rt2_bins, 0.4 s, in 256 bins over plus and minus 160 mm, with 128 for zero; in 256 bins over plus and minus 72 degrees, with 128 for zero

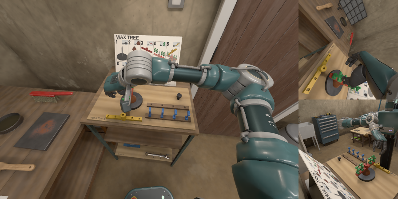R 474 92 1027, 37 -5 -93, 25 97 4, 39, tips 15 20 124, 24 74 126, 7 74 125, -10 40 66, -22 39 59. Camera 132 -9 1376, 66 -5 -75, -8 -100 0

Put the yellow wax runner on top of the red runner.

0 113 132 72 125 126 133 151 128 128 128 128 128 128 128 128 128 128 128 128 128 128 128
